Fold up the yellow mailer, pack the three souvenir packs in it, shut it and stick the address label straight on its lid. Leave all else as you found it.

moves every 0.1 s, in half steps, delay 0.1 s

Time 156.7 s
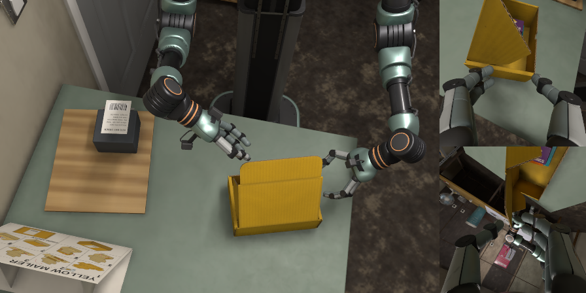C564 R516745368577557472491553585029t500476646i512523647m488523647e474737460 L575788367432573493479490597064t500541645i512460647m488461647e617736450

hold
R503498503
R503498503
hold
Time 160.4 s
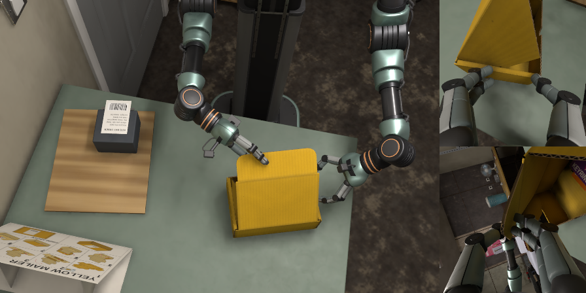C564 R529761369579519442493597523000t500490645i512508646m488502644e488738482 L572794366431572492478491597063t500540646i512459646m488460647e613736448

R502526496462504504500
R504526495464506505500
R506526491462510504500t500517492m500498499
R506526490462510504500 Li500498502
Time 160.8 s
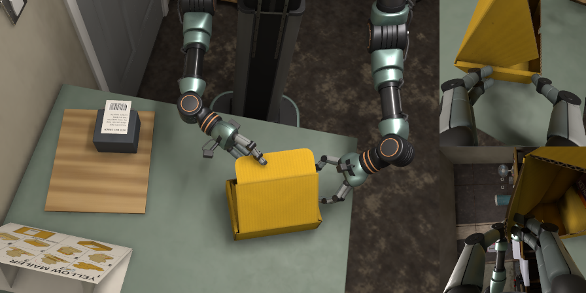C564 R528766369576504435492600496000t500490645i512508646m488503644e489738482 L571795366432572490478492597064t500541646i512459646m488460647e613736449

R508524490463510507500 Li500499502
R509524489463512507500
R508524486464512505500
R509522484464510505500
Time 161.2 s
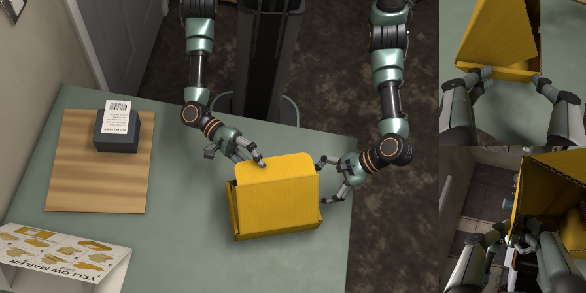C564 R529770368571487431488594470000t500491645i512508647m488504644e490739476 L571795366432572490478492597064t500541646i512460646m488460647e613736449

R509520482463510507500t500515493i500484492m500494498
R508520480465510507500
R508516481469508507500
R506504496493502501500
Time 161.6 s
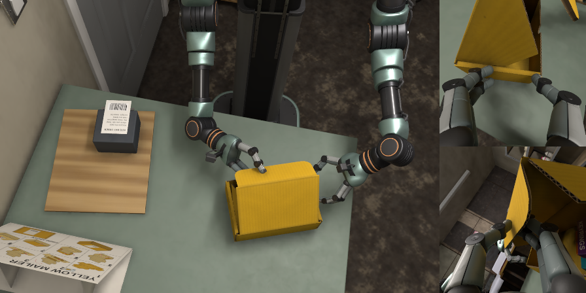C564 R529774365567471432481582447000t500492644i512508647m488506645e489738462 L572795366432572490478493597063t500541646i512460646m488460647e613736449

R503492510521494496500
R501486518533492494500t500513494m500492497 Li500497502
R501482520535490493500
R502482516537490493500
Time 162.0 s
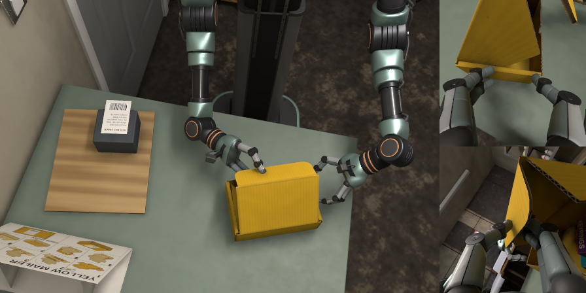C564 R529772368570479431486590458000t500493644i512508647m488506645e489739474 L572795365432572490478493597063t500541646i512461646m488460647e613736449

R502482512536490495500 Li500497502
R500482511536488495500
R500484511534488496500
R501488507522492498500
